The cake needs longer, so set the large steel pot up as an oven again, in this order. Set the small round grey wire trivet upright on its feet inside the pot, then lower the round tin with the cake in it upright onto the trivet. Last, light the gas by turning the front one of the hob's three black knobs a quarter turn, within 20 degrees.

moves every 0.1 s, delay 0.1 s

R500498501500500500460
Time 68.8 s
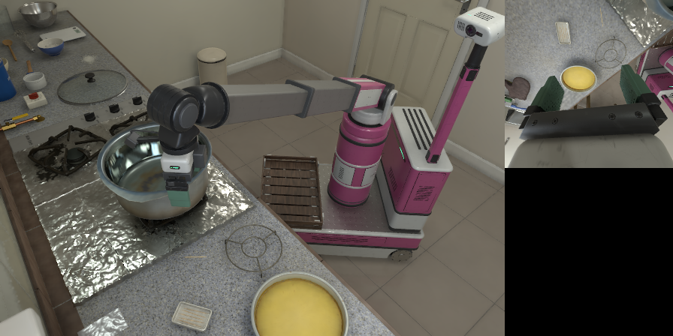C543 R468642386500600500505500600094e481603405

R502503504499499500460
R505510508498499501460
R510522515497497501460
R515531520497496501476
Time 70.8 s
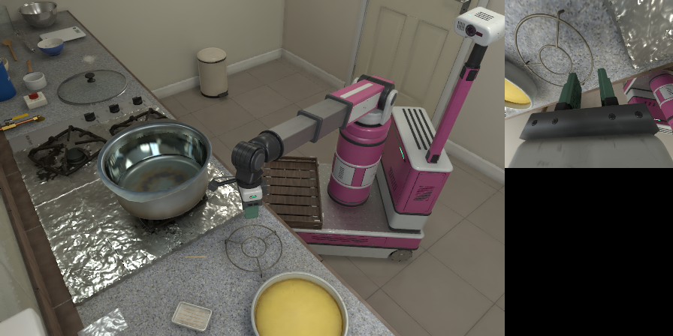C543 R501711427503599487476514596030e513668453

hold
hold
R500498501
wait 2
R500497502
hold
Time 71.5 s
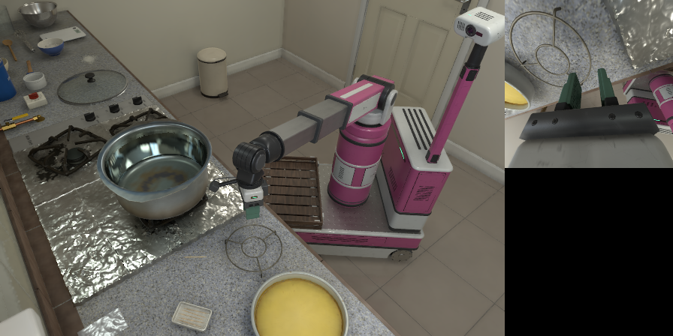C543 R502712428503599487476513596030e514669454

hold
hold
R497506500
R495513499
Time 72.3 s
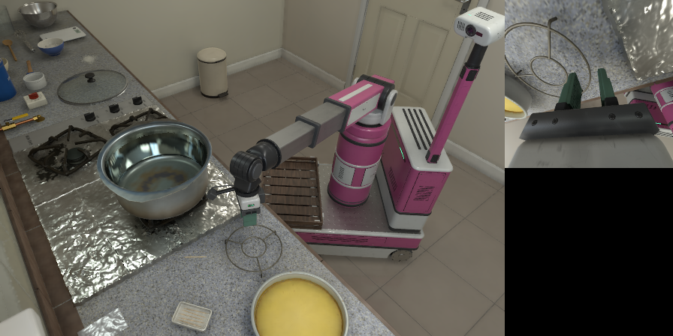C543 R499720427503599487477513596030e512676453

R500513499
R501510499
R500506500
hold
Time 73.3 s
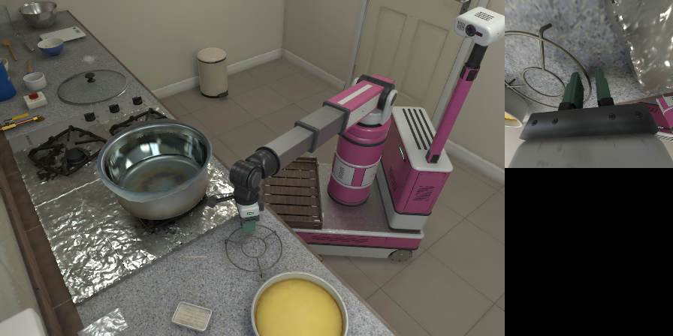C543 R499726426503599486477514596009e512682453

hold
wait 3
R500490501500503499500
R499479501500506499500
R499466501500509500500
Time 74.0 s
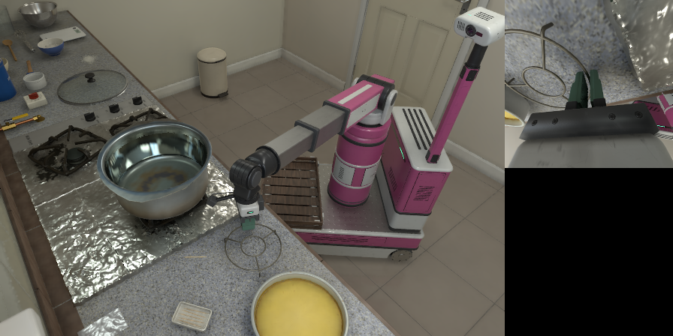C543 R499724426503599487479514597008e512681453

R499456501500512500500
R498449502499514500500
R496445503499516500500
R495444504500516500500
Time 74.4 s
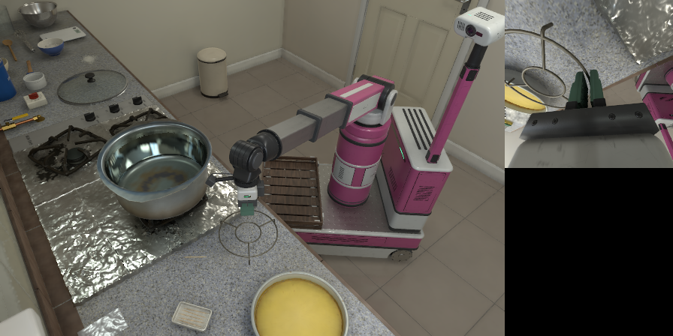C543 R498703426500599486499514599008e512662453

R495444503500516500500
R493446505500517500500
R489449508500518500500
R483456512500518500500
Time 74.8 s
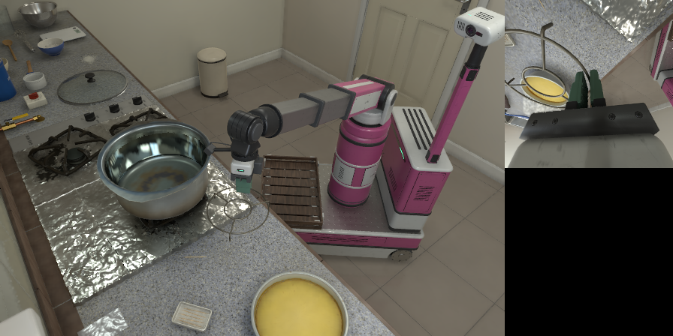C543 R496684428497599487520514597008e511647453

R477463516500519500500
R469472522499519500500
R463478527499519500500
R459487530500517500500
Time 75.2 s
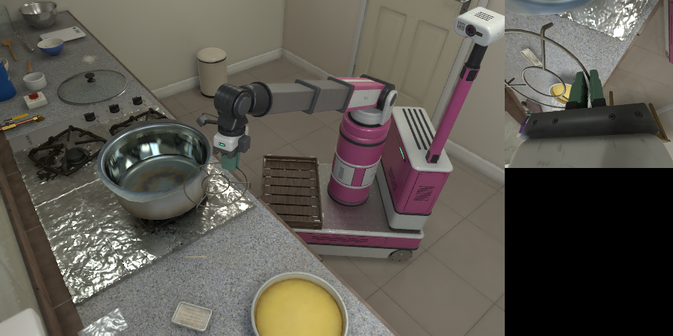C543 R486670434494599487545514588008e504633458

R456494531500516501500
R458499529500514501500
R464501525500513500500
R473501519500509500500
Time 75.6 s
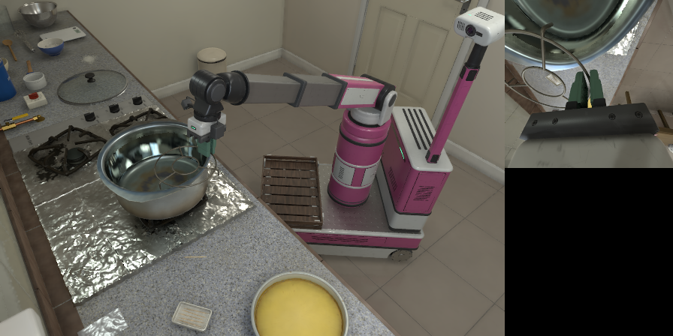C543 R467669447491599489565514574008e487630469

R482500513500506500500
R491500508500503501500
R497499503
hold
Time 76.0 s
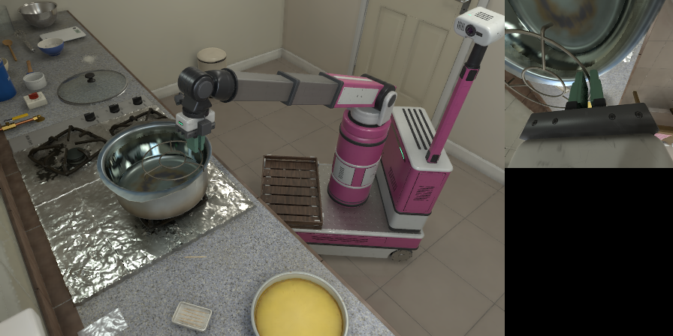C543 R462669450490599490570514570008e483631471

hold
hold
R494498508
R487499515
R477501525
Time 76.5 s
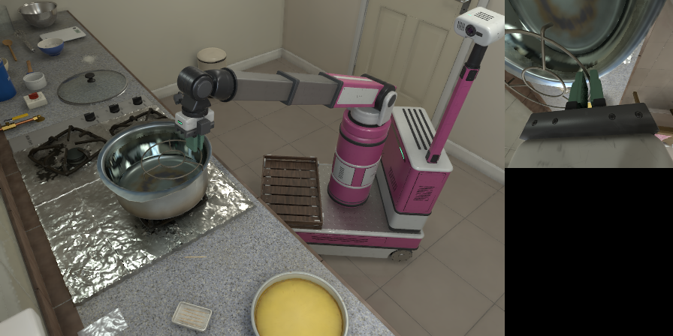C543 R460669452490599490569514571008e482631472

R471505531
R468513535
R469523535
R476535528
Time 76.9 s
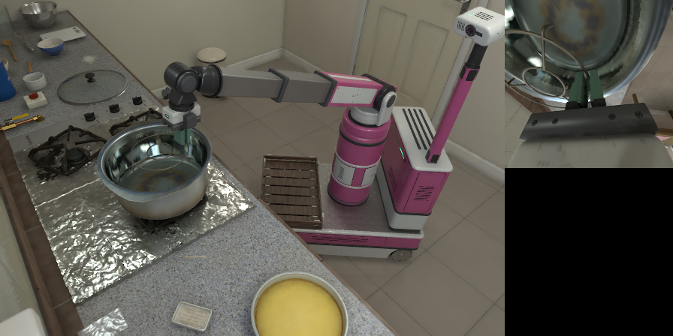C543 R447675465490599490569514571008e470636485

R484544519
R493551510
R498551505
R501547502
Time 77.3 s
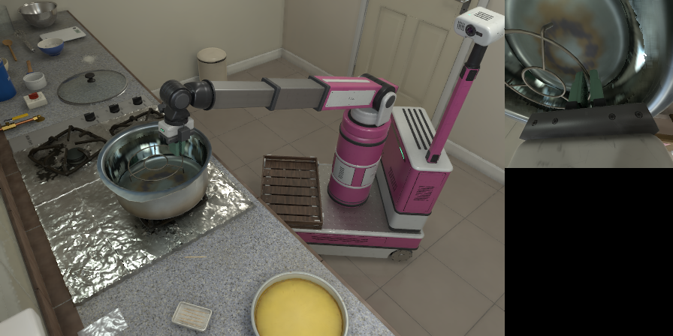C543 R443693470490599490569514571008e466650490

R500540502
R500529502
R500520501
R501513501
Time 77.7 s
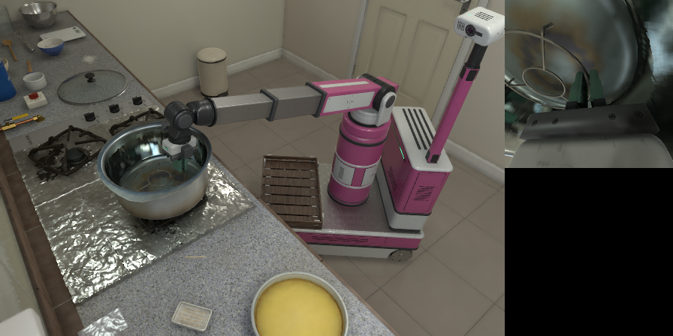C543 R443708471490599490569514571008e467665491

R500509501
R500504501
hold
hold
